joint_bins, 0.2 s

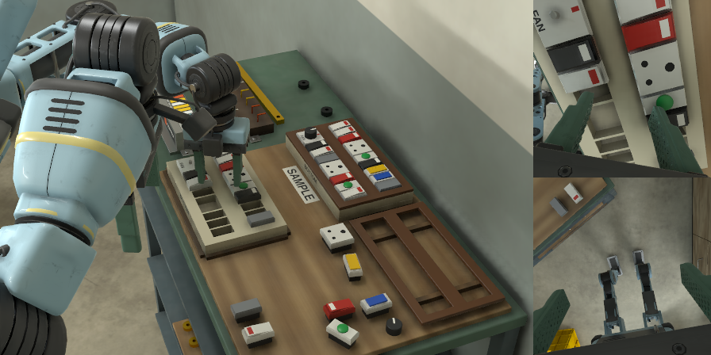R joints 143 18 -71 89 -64 115 -99, 427 -62 359, 0 0 -100, 0 -100 0, 110. L joints 116 71 -87 112 -90 91 127, 455 373 76, -1 0 -100, 100 -9 0, 56. Torso joints 389. Base. Camera 628 -751 934, -6 79 -60, 100 6 -2

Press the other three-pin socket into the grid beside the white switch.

128 128 128 128 128 128 128 255 127 114 130 114 127 130 77 129 128 128 128 128
